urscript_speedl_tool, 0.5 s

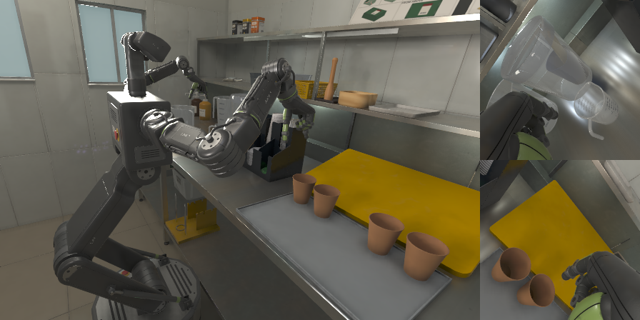R 196 213 794, 11 98 -14, 79 0 62, 62, tips 15 -6 124, 15 99 125, 6 44 74, -10 40 66, -21 39 59. L -240 213 1604, -8 98 16, -88 1 -48, 69, tips 15 12 123, 15 -101 125, 6 -43 74, -9 -41 66, -21 -39 59. Base. Camera 512, 2 36 93, 100 -6 0

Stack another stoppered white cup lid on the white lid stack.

speedl(in_tool([0.005, 0.001, -0.001, 0.00, -0.01, 0.00]), a=5) # right
rq_move(88) # right
set_thumb([0.000, 0.000, 0.000]) # right
set_index([0.000, 0.000, 0.000]) # right
set_middle([0.000, 0.000, 0.000]) # right
set_ring([0.000, 0.000, 0.000]) # right
set_little([0.000, 0.000, 0.000]) # right
speedl(in_tool([-0.004, 0.000, 0.002, 0.00, 0.01, 0.00]), a=5) # left
rq_move(72) # left
set_thumb([0.000, 0.000, 0.000]) # left
set_index([0.000, 0.000, 0.000]) # left
set_middle([0.000, 0.000, 0.000]) # left
set_ring([0.000, 0.000, 0.000]) # left
set_little([0.000, 0.000, 0.000]) # left
set_base([0.000, 0.225, 0.000])
